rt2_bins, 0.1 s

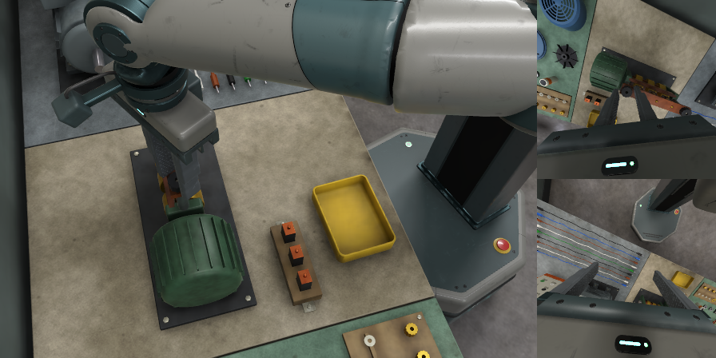R 323 -301 399, 0 0 -100, 0 100 0, 128. L 712 19 195, 0 0 -100, 24 -97 0, 35. Camera 809 380 763, -29 -45 -85, -85 52 2

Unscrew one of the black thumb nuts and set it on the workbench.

0 128 128 128 128 128 128 0 128 127 128 128 128 86 184
